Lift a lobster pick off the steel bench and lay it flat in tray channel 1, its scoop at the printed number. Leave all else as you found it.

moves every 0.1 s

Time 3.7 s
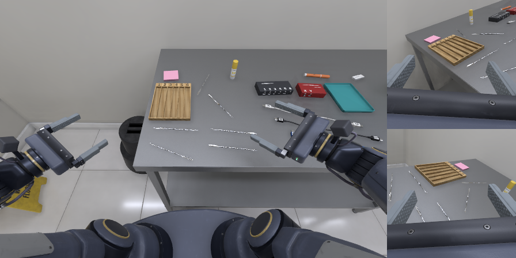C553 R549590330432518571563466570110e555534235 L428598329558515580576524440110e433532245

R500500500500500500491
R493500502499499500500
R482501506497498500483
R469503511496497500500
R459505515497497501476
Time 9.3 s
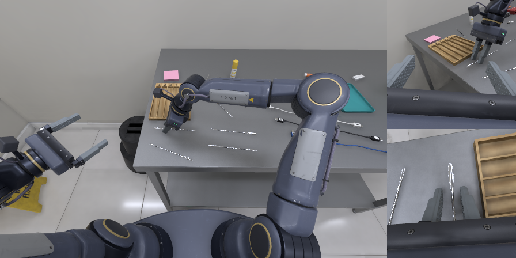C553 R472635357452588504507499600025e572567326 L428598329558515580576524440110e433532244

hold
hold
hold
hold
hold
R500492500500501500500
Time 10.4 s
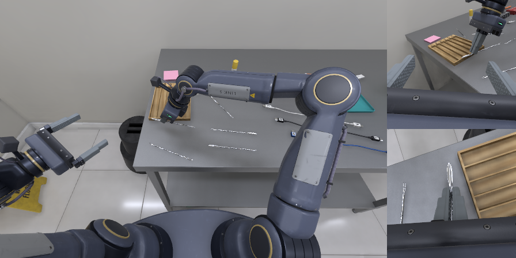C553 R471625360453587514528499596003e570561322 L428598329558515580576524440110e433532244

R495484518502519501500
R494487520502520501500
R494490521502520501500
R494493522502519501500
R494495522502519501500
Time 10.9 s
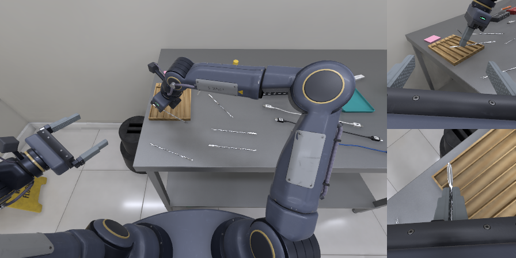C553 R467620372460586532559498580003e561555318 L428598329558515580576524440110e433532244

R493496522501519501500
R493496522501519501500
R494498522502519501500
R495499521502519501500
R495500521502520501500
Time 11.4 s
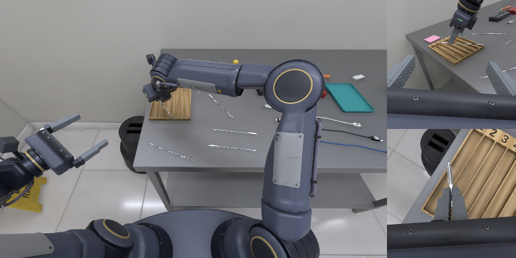C553 R464619384472584546584498555003e548554319 L428598329558515580576524440110e433532244

R494500521502519501500
R494501521501519501500
R495503521501519501500
R495504521502519501500
R495505520502519501500
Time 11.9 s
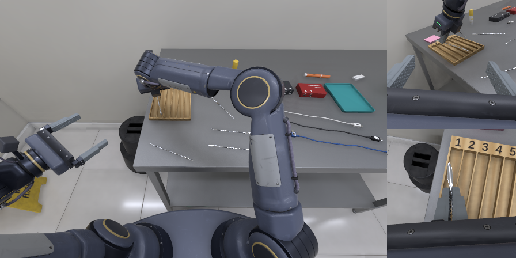C553 R461621395488583555597499523003e534559321 L428598329558515580576524440110e433532244

R495506519502519501500
R496506516501517500500
R497506513501514500500
R498508510501509501500
R499509508
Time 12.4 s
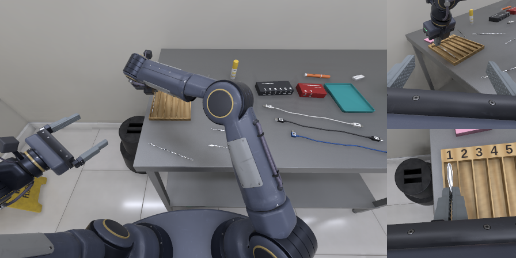C553 R459625403501582557600499499003e520567323 L428598328558515580576524440110e434532244

R499505504
hold
hold
hold
R502502499
R503505498500499500500
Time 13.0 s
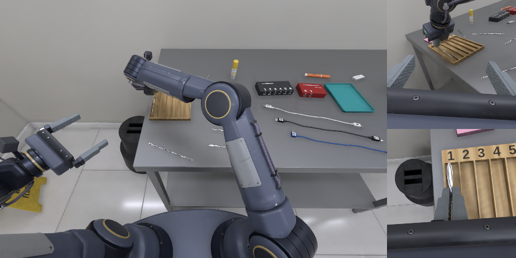C553 R458627404501582557600500498003e520569324 L428598328558515580576524440110e433532244

R503507499
R502506499
R502505499
R502503499500500500511
hold
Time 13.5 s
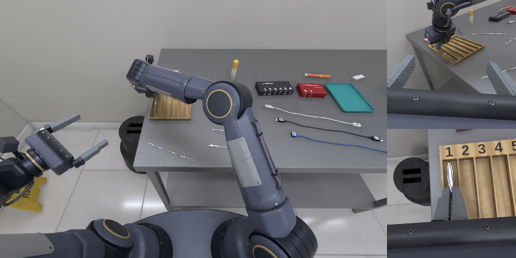C553 R459630404501582557600500499003e520569324 L428598328558515580576524440110e433532244

R501500499
hold
hold
hold
hold
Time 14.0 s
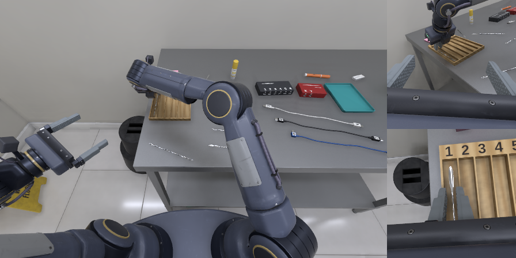C553 R459630404501582557600499499014e520569324 L428598328558515580576524440110e433532244

hold
R502485497500500500516
R504470494500500500540
R508458488500500500540
R512455482500500500540
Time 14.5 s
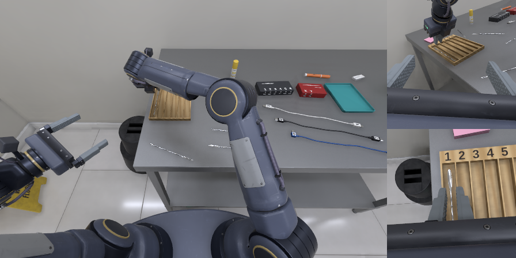C553 R460620402501582557600499499017e523565322 L428598328558515580576524440110e433532244

R515459477500500500540
R515467476500500500528
R511481484
hold
hold
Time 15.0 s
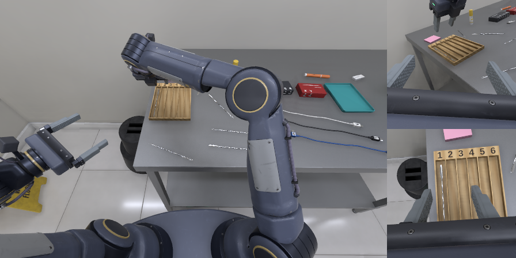C553 R465606393501582557600499499060e530555316 L428598329558515580576524440110e433532245

hold
hold
hold
hold
hold
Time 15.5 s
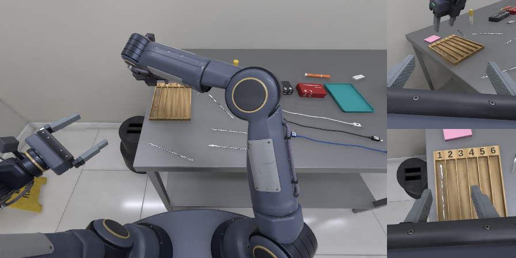C553 R465606393501582557600499499060e530555316 L428598329558515580576524440110e433532244

hold
hold
hold
hold
hold
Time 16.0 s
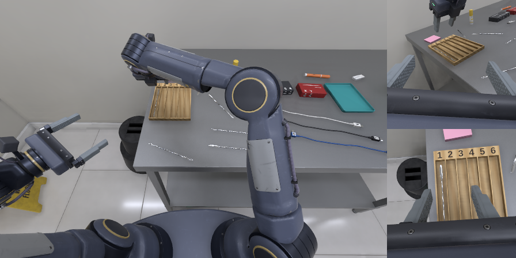C553 R465606393501582557600499499060e530555316 L428598329558515580576524440110e433532244

done
